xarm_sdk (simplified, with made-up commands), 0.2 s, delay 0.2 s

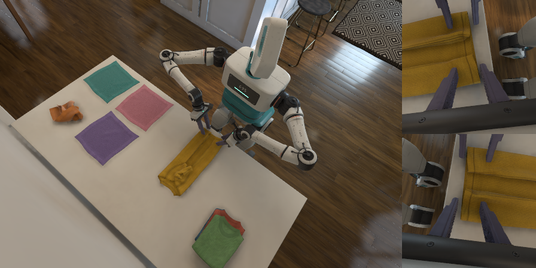R 335 -58 829, 3 46 -89, 100 7 7, 44. L 327 58 830, 10 -45 -89, -99 -8 -7, 46. Base. Camera 970 332 2128, -40 -26 -88, -67 73 9
right.set_servo_cartesian([335.2, -57.9, 828.6, 175.6, -27.0, 96.1])
right.set_gripper_position(294)
left.set_servo_cartesian([326.7, 57.8, 829.7, -175.6, -27.0, -87.5])
left.set_gripper_position(303)
base.move(0.0, 0.0, 0.0)

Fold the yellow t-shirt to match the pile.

right.set_servo_cartesian([335.4, -57.9, 826.9, 175.5, -26.9, 96.2])
left.set_servo_cartesian([326.7, 57.7, 826.7, -175.5, -27.0, -87.6])
